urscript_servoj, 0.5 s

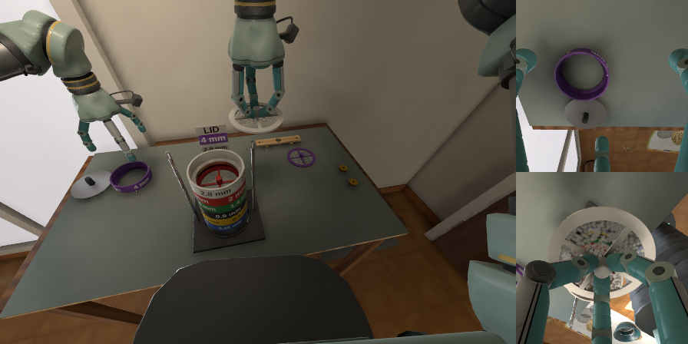R joints 129 12 -102 83 -90 113 19, 462 -20 344, 0 0 -100, -98 -19 0, 9, tips 0 -13 145, 11 7 146, -11 6 146. L joints 114 48 -109 81 -111 113 -147, 545 352 207, -1 0 -100, -78 -63 1, 138, tips 0 77 147, 66 -38 147, -66 -38 147. Torso joints 324. Base. Head -3 47. Camera 106 -3 538, 68 -4 -73, -6 -100 0
servoj([2.2506, 0.2175, -1.7787, 1.4517, -1.5693, 1.9754, 0.3375]) # right
rq_move(238) # right
set_thumb([0.000, -0.013, 0.145]) # right
set_index([0.011, 0.007, 0.146]) # right
set_middle([-0.011, 0.006, 0.146]) # right
servoj([1.9941, 0.8343, -1.9019, 1.4100, -1.9334, 1.9644, -2.5685]) # left
rq_move(8) # left
set_thumb([0.000, 0.077, 0.147]) # left
set_index([0.066, -0.038, 0.147]) # left
set_middle([-0.066, -0.038, 0.147]) # left
set_torso([0.324])
set_base([0.000, 0.000, 0.0000])
set_head([-0.0561, 0.8164])

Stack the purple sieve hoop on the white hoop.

servoj([2.2191, 0.0522, -1.6781, 1.4942, -1.5379, 1.8998, 0.6021]) # right
rq_move(242) # right
set_thumb([0.000, 0.006, 0.134]) # right
set_index([-0.014, -0.008, 0.127]) # right
set_middle([0.014, -0.008, 0.128]) # right
servoj([1.7655, 0.8464, -1.8934, 1.1882, -1.9289, 1.7577, -2.5778]) # left
rq_move(9) # left
set_thumb([0.000, 0.078, 0.147]) # left
set_base([0.000, 0.000, -0.0002])
